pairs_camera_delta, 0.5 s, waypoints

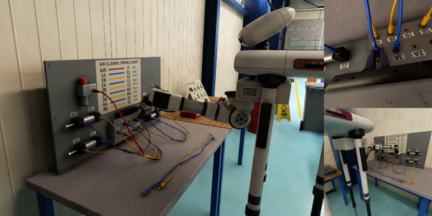R -144 61 1530, -46 77 45, -49 20 -85, 13. Base. Camera 1443, 1 -97 -24

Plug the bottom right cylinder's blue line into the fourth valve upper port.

position x=+0 y=+0 z=-1 rotation rx=-0.1 ry=-0.1 rz=+0.0 grip=+13
